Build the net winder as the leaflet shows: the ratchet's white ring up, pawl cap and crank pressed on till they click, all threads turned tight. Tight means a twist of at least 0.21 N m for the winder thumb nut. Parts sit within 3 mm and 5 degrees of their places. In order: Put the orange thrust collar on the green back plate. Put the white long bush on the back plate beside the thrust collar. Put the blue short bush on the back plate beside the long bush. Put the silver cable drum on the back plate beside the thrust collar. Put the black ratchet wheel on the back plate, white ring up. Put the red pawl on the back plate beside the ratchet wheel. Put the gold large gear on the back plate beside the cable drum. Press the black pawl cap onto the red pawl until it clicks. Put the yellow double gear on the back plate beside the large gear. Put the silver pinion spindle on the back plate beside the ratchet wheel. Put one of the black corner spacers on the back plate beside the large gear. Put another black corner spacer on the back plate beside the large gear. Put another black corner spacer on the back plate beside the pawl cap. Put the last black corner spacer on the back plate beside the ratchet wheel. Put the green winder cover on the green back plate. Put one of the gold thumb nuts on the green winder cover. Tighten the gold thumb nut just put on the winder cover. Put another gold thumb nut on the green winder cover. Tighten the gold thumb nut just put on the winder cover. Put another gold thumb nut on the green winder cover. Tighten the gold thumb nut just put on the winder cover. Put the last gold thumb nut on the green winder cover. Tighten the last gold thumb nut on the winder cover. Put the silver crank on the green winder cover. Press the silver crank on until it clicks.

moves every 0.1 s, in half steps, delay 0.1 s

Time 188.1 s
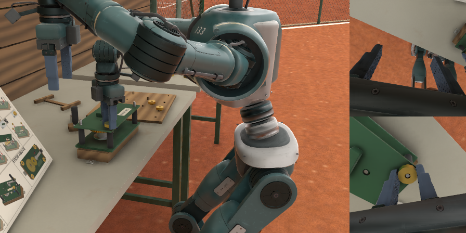C521 R455613527500600500550500413028e464551602 L439564465500600500507500600080e492535418

R501500499501624501500
R501500499500626500500
R501500499500622500500
R501500499500624500500e501488499
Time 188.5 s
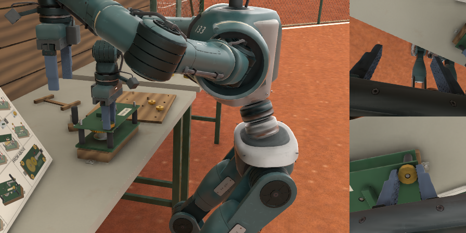C521 R455613527500600500464500407028e464550602 L439564465500600500507500600080e492534418

R501500499500622503500
R501500499501622501500
R501500499499622501500
R501500499499622501500
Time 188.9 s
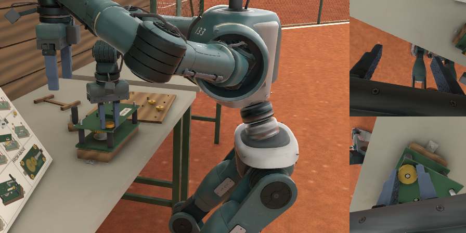C521 R455613528500600500405500469028e465547601 L439564465500600500507500600080e492535418

R501500499499622501500
R501498499499620501500
R501498499501620501500
R501498499501622501500
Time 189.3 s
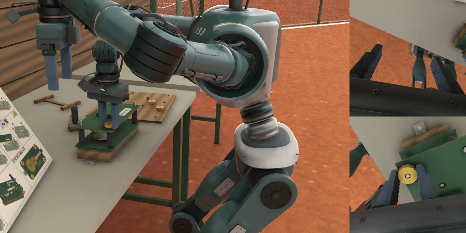C521 R455613528501600500416501554028e465547601 L439564465500600500507500600080e492535418

R501498499500622503500e501484496
R501498499500620503500
R501498499501620501500
R501498499500622500500
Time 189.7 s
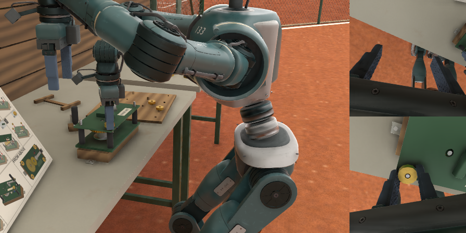C521 R455613527500600500488500599028e465544601 L439564465500600500507500600080e492535418

R500498500500624500500e503482494
R500498500500620500500
R500498500501620501500
R500498500501622501500
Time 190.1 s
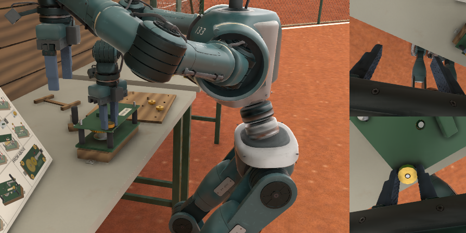C521 R455613527500600500569500572028e465541600 L439564465500600500507500600080e492535418

R500498500500612500500
R500498500500572500500
hold
hold
